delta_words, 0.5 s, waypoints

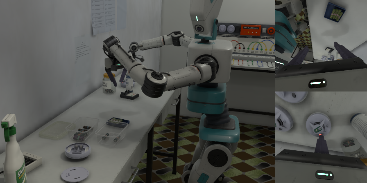R -104 603 2172, -34 94 8, -22 0 -98, 0. L -44 428 1534, 26 79 56, -96 26 8, 116. Base. Camera 648, 0 30 95, 100 -2 0

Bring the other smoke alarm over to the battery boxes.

R right 36 up 31 away 42 tipaway 3 cw 4 tipleft 6 open 40 L right 0 B500500500
